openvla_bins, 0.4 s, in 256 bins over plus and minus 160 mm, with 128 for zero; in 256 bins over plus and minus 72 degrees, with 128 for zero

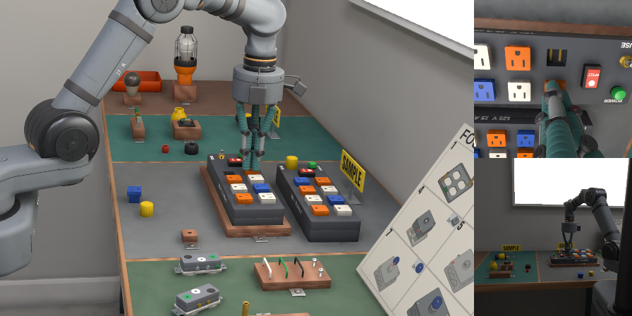R 29 12 1518, -7 94 34, -84 -24 48, 7. Base. Camera 1425, 7 -94 -34

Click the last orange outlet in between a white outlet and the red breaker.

127 138 132 128 128 128 17 128 128 128
